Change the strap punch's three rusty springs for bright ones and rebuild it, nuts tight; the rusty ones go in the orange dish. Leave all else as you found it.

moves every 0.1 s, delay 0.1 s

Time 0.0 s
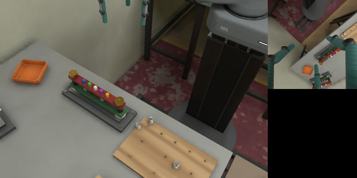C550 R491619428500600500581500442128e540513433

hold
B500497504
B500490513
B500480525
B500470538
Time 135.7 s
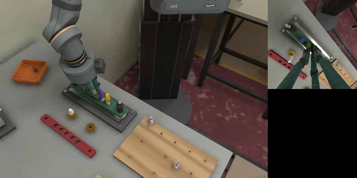C550 R464665382512598517557479580015e476543395

hold
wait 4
R500495500
R499488498
R497479496
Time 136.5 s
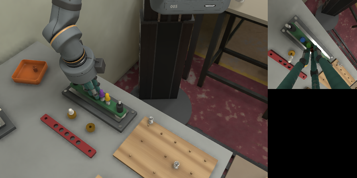C550 R464665382512598517557479580015e476543395

R497472495
R496471496
R493474498500500500500
R484481504499500501500
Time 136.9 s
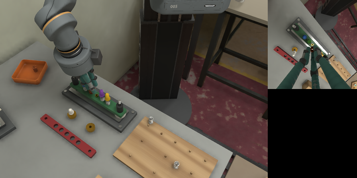C550 R463653380512598517557479580015e479537399

R475489513499500501500
R465495520498501501500
R457499525497500502500
R453501527497500502500
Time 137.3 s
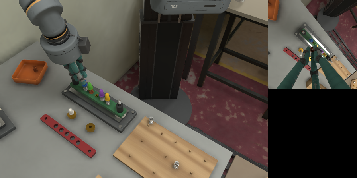C550 R452647385510598515558482580015e475535405

R454500527497500502500
R455500527497500503500
R454500527497500503500
R454500527497500503500
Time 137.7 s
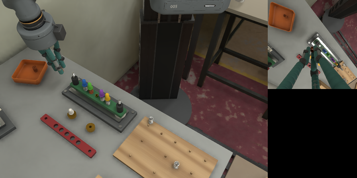C550 R432647397508599510558487581015e464536416

R454500527497500503500
R454500526497500503500
R456501525497500503500
R464509521497500502500
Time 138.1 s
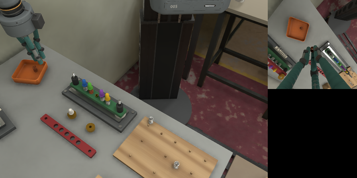C550 R412647409504600506558493581015e453541426

R472518516497500502500
R481529511498500503500
R488535507498500503500
R495531503
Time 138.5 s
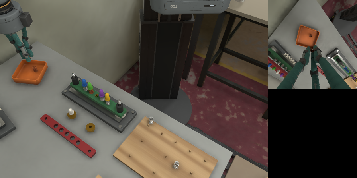C550 R399655417502600502558497581015e444549432

R498521501499501501500
R500510499499501501500
hold
hold
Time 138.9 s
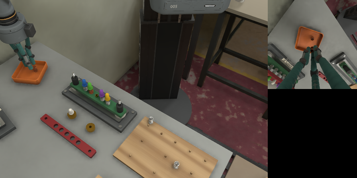C550 R397665418500600500559500581015e442555433

hold
R500506501
R501513501
R500519501
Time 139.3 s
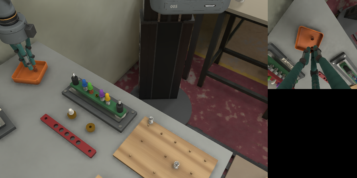C550 R398666418500600500559500581015e441555433

R500522500
R500519500
R500514500
R500508500
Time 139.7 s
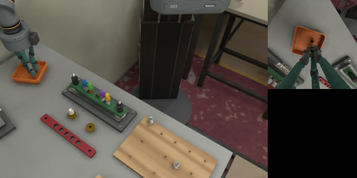C550 R398674418500600500559500581015e439561432

R500504500500499500510
hold
hold
hold
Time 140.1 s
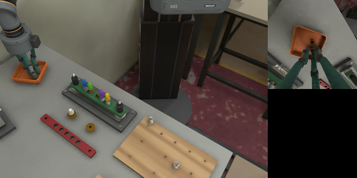C550 R398677418500600500558500581023e439563432

hold
hold
R500492500
R500483500
R502470499
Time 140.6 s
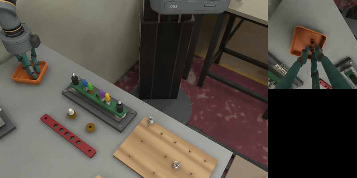C550 R398675418500600500558500581025e439562432

R504460498500500500505
R510456495
R518458491
R527470487
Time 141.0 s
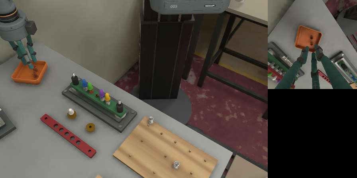C550 R400659417500600500558500581029e444549433

R535483484
R542492480
R546498478
R548500477
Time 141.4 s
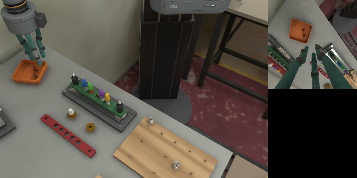C550 R412650411499600500558501581030e455537428

R548500477
R548500477
R548500477
R548500477
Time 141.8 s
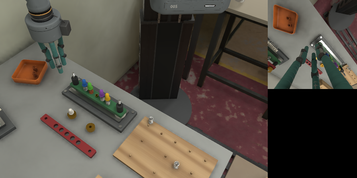C550 R432650401499600500558501581030e468531420

R548501477
R548500477
R548500477
R548500477
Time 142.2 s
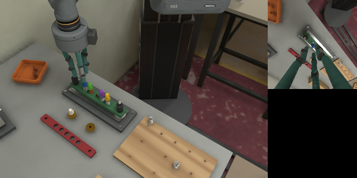C550 R456650389499600500558500581030e481527412

R548500477
R548500477
R547500477
R548500477
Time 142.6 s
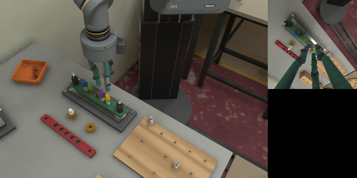C550 R477650379500600500558500581030e495525404

R548500477
R546500477
R544502478
R537509482
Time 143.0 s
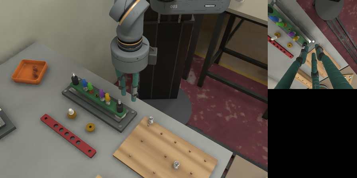C550 R498650369500600500558500581030e510525396

R529518486
R519529491500500500500
R511535494
R506530497
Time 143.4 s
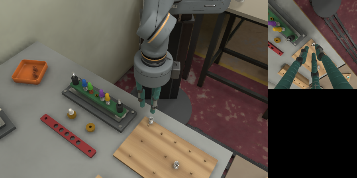C550 R511656363500600500558500581030e518530386

R502520499
R500509500
hold
hold
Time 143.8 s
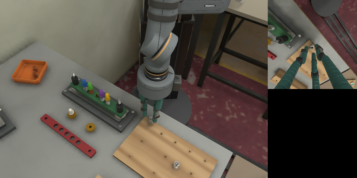C550 R513668362500600500558500581030e518537379

hold
R500506500
R500511500
R500513500
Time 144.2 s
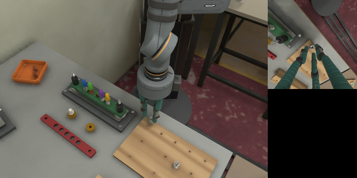C550 R513668362500600500558500581030e517538379

R500512500
R500510500
R500508500
R500506500
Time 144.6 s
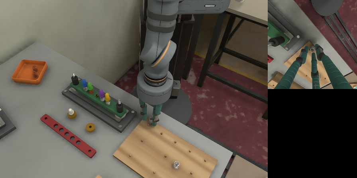C550 R513673362500600500558500581030e517542376

hold
R500501500
R500500500500500500481
hold
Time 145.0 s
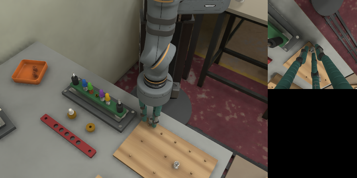C550 R513675362500600500558500581030e516544375

hold
hold
hold
hold
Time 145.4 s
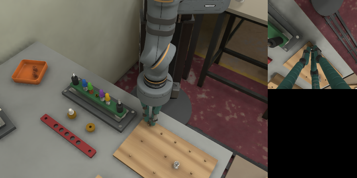C550 R513675362500600500558500581015e516544375

hold
hold
R500492500
R500482500
R499469500501500499500
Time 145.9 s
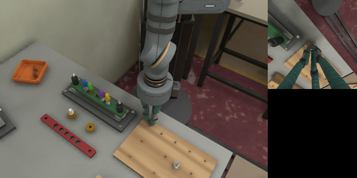C550 R513673362500600500558500581015e517542375

R497459501502500498500
R491454503503500497500
R484455506504500497500
R474466509504500497500
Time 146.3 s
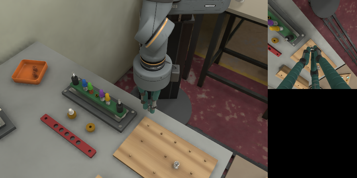C550 R510655363502600502558497581015e516530386

R465480512504500498500
R456492514504501497500
R450498516504501497500
R448500518504500497500
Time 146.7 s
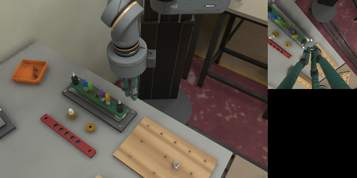C550 R494647368507599508558489581015e507527395

R449500518504500498500
R450501517504500498500
R454502516503500498500
R463505514502500499500
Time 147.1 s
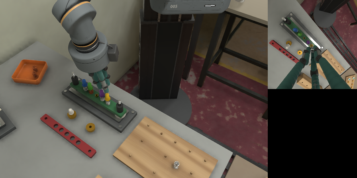C550 R475647375511598514558483580015e490531398

R475510511502500500500
R489516507
R498521504
R503520503500500500500
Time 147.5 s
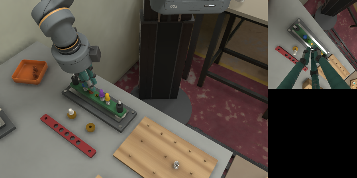C550 R463653380512598517557479579015e480536399

R503516503
R501509502500500500500
hold
hold
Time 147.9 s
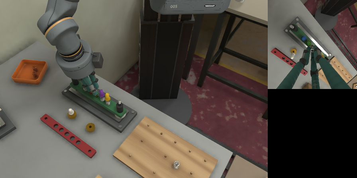C550 R463659381512598517557479579015e478540397

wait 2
R501505500
R502508501
R502509502
R501508502
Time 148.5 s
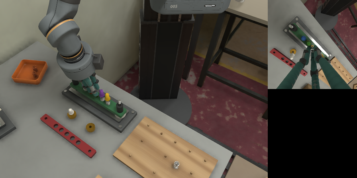C550 R464660382512598517557479579015e478541396

R501507501
R500506501
R500504501
R501503501
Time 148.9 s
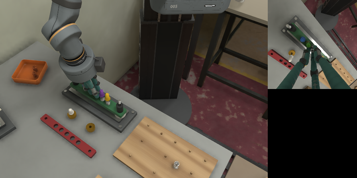C550 R464664382512598517557479579015e477543395

R501502501
R501503500
R500502500
hold
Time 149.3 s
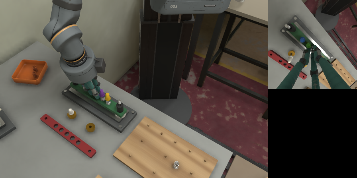C550 R465665382512598517557479579015e477543395

hold
R500500500500500500522
hold
hold
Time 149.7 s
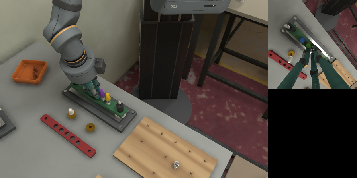C550 R464665382512598517557479579016e477543395

hold
hold
hold
hold
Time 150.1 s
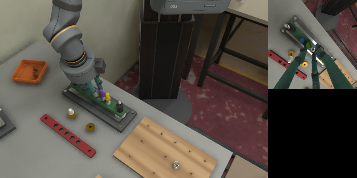C550 R464665382512598517557479579037e477543395

hold
R500494499
R499488498
R497480497
R496475495
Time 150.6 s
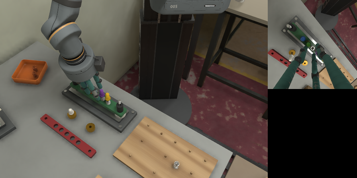C550 R464662382512598517557479579037e478542395

R494475492501500502500
R491479488502499504491
R482486478503499506500
R473493470504499508500
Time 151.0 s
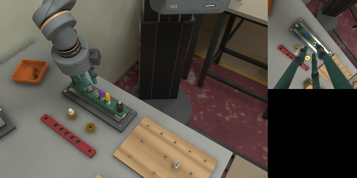C550 R461652379509598518558480579036e481537397

R471501469504499508500
R473506472503499508500
R479515482503499507500
R485523491502499507500
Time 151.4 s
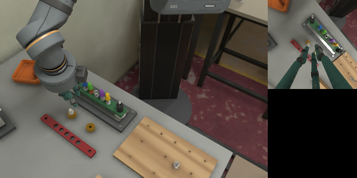C550 R449652365497597524559482579028e480547389

R490524498501499506500
R495518502501499504500
R498510503
R500503501500500501500
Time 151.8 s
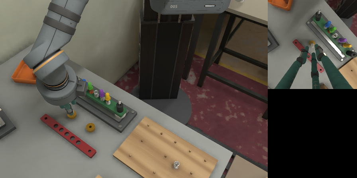C550 R445661364490596527559484579028e480555384

hold
hold
R500506501500500501500
R499512503500500502500
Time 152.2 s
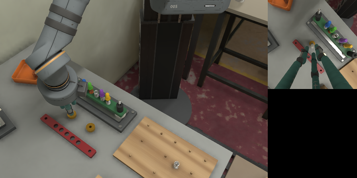C550 R445661365489596527559484579028e480555384

R499515504
R499515504499500501500
R498513504
R498511504
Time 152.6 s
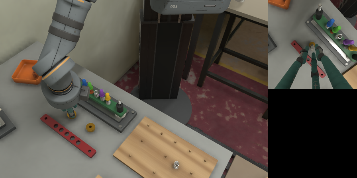C550 R445667366488596526559486579028e480557383

R499508502
R499504501
R500501500
hold
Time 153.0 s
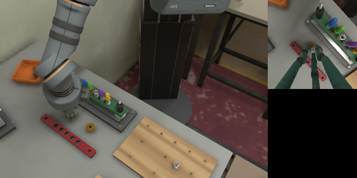C550 R444671367488596526560486579028e479559383

R500500500500500500479
hold
hold
hold
hold
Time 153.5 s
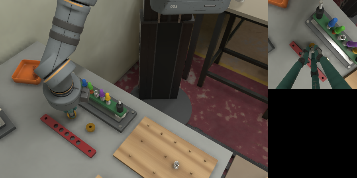C550 R444671367488596526560486579016e479559383

hold
hold
hold
hold
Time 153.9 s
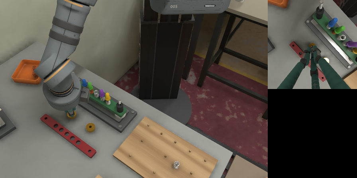C550 R444671367488596526560486579011e479559383

hold
R501496499
R501492497
R502488496
